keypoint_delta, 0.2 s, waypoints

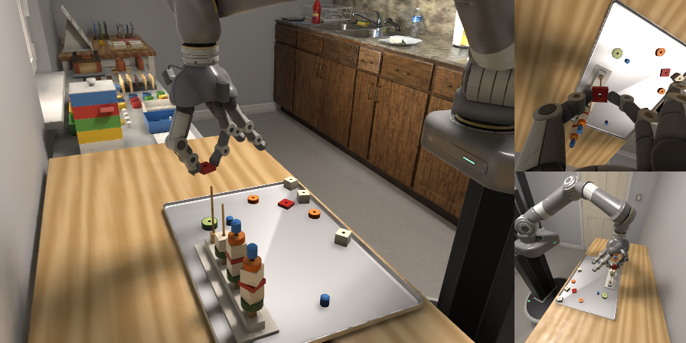R -95 310 694, -1 100 -1, 71 1 71, 25, tips 0 -25 176, 30 118 163, 0 23 178, -30 117 164. Base. Camera 519, 0 44 90, 100 -1 0

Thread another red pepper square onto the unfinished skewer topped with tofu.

R523500453507500517494499486t500502500i500503498m500497499r500504497
